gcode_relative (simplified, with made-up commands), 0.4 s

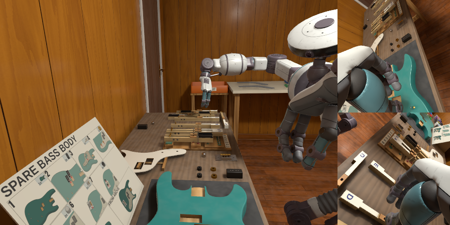R 620 -518 114, 17 -6 -98, -6 100 -8, 18, tips 21 39 153, 33 78 155, 9 77 155. L 381 498 264, 24 24 -94, -40 91 13, 20, tips 21 -38 153, 34 -78 154, 9 -78 155. Base. Camera 551 972 490, 19 -94 -28, -98 -19 -4

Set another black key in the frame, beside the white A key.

T1 G91 G1 X4.3 Y-72.3 Z-24.6 A3.6 B6.9 C0.5 S18.3
T2 G91 G1 X0.0 Y0.0 Z0.0 A0.0 B0.0 C0.0 S20.1
